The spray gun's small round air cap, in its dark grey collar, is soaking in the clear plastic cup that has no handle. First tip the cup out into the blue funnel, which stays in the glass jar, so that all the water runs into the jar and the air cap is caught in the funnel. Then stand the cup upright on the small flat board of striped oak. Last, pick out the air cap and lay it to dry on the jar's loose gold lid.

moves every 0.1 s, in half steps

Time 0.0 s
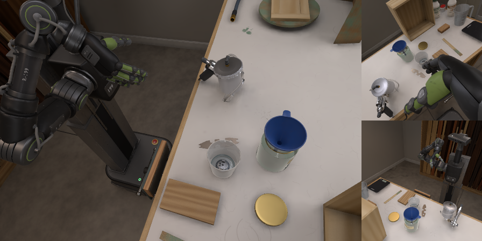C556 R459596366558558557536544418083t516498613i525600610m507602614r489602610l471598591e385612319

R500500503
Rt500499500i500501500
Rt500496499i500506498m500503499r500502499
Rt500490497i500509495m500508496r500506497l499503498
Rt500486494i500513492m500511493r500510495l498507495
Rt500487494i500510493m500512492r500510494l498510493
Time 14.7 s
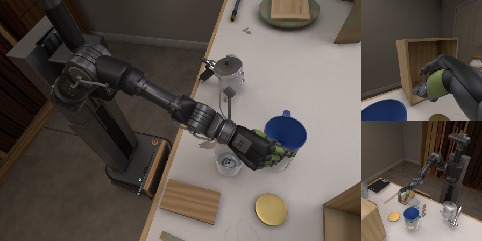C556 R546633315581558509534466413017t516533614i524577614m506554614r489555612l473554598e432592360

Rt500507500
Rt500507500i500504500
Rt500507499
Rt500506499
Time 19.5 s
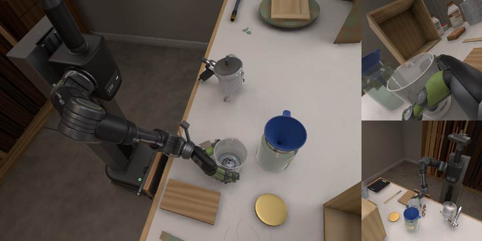C556 R520678329594526523524500403083t516487608i525611603m506614607r489613603l469607584e425609332

hold
Rt500503501i500497502m500497502r500496502l501498502
Rt500505502i500495503m500495503r500494504l501496503
Rt500501500i500498501m500495503l501495503
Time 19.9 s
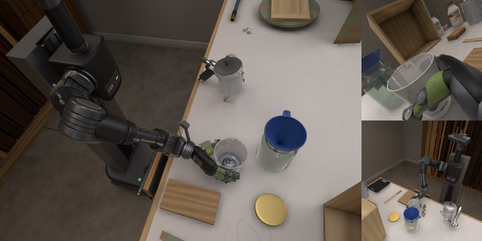C556 R520678329594526523524500403083t516489608i525609605m506611609r489610605l469604586e425609332

Rt500499499i500501499m500495503r500495503l501496503
Rm500495503r500493504l501495503
Rm500495503l501496503
Rt500499500m500495502r500494503l501496503
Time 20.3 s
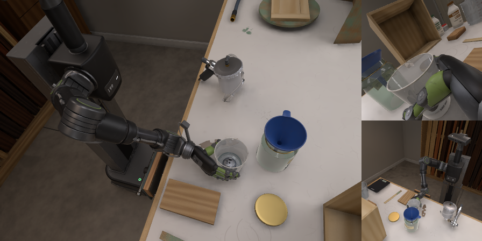C556 R520678329594526523524499403083t516488608i525610604m506605613r489603609l470599590e425609332

Rm500495501r500495502
Rm500495501r499500500l501497502
hold
Rm500494500
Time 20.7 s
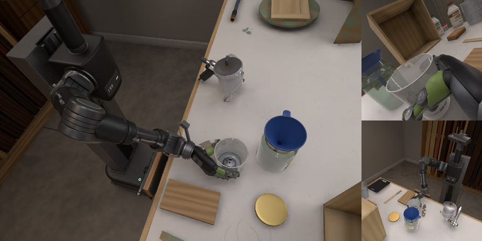C556 R520678329594526523524499403083t516488608i525610604m506600614r489601610l471595592e425609332

Rl500497502
Rt500501500m500501500r500499500l500501499
Rt500510503i500497502m500500501r500498501
Rt500518504i500493503m500496501
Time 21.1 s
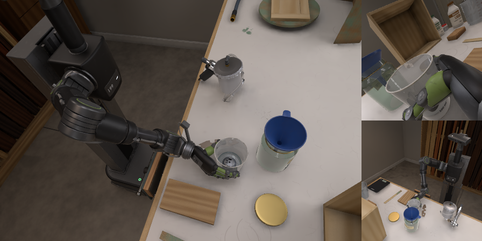C556 R520678329594526523524499403083t516489608i525610604m506599614r488599611l471595592e425609332

Rt500522504i500491503m500493501r500498501
Rl500501500
Rt500517501i500494502m500489500r501496501l500499501
Rr501495501
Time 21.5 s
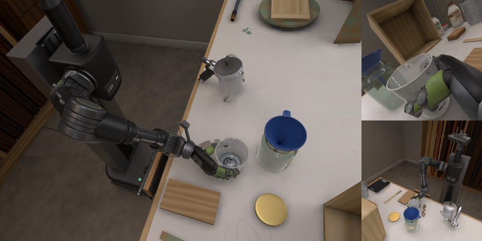C556 R520678329594526523524499403083t517498612i525602607m506598614r488599611l471596592e425609332

R498494501i500496502m500489500
R498488501t498516501
R500474500
R503462500t498516500
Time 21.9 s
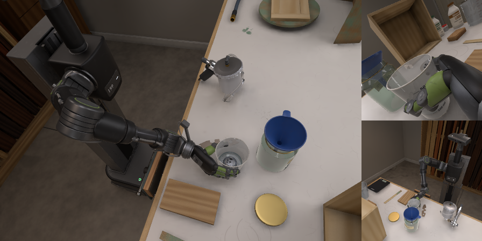C556 R520676329594526523524499403083t517498612i524601608m506596614r488597611l471595592e424608332

R506444498494500502500
R509430492491500505500
R516418488487498509500
R521414484481498511500
